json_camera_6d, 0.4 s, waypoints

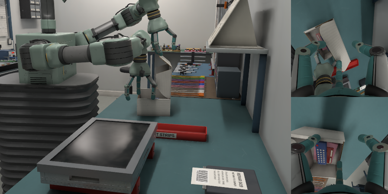R -25 -8 1340, 0 97 26, -92 -11 38, 106, tips 0 -62 147, 53 30 147, -53 31 147. L 85 -215 1391, 29 92 27, 95 -31 3, 74, tips 0 45 147, 39 -25 147, -38 -23 147. Base. Camera 404, 1 -97 -24
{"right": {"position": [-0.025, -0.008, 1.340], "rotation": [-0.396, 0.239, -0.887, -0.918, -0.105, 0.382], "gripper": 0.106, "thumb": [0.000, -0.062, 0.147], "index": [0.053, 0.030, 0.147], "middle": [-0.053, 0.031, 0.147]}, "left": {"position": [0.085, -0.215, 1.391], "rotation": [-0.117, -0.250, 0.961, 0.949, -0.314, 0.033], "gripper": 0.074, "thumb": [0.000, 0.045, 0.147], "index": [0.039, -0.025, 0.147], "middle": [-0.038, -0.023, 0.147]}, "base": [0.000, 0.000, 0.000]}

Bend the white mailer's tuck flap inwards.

{"right": {"position": [-0.025, -0.001, 1.343], "rotation": [-0.373, 0.217, -0.902, -0.928, -0.100, 0.359], "gripper": 0.092, "thumb": [0.000, -0.058, 0.147], "index": [0.053, 0.030, 0.146], "middle": [-0.046, 0.027, 0.148]}, "left": {"position": [0.068, -0.174, 1.401], "rotation": [-0.009, -0.237, 0.972, 0.956, -0.288, -0.062], "gripper": 0.077, "thumb": [0.000, 0.045, 0.146], "index": [0.039, -0.026, 0.148], "middle": [-0.039, -0.026, 0.147]}, "base": [0.000, 0.000, -0.001]}
